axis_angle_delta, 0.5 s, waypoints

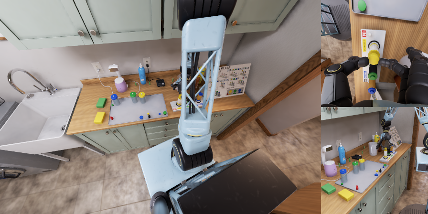R 492 -238 1049, 0 0 -100, 98 -19 0, 23, tips 0 -26 158, 30 95 176, 0 21 161, -30 96 176. Camera 6 173 1733, 53 -24 -81, -41 -91 0

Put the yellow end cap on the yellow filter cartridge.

position: 0.0 0.0 -1.7; gripper: 0.9; thumb: 0.0 1.5 -0.7; index: 0.0 0.0 0.0; middle: 0.0 -2.3 -1.3; ring: 0.0 0.0 0.0
